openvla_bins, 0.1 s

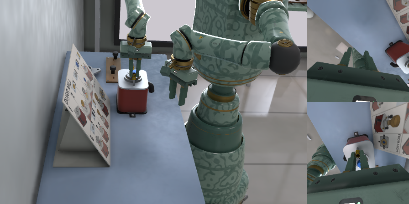R -72 -109 1510, -8 84 54, -99 -2 -11, 13. L 77 -12 1320, -8 84 54, -61 -47 64, 37. Base. Camera 1677, 8 -84 -54

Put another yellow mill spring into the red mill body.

128 129 129 128 128 128 0 128 128 128 128 128 128 86 128 128 128
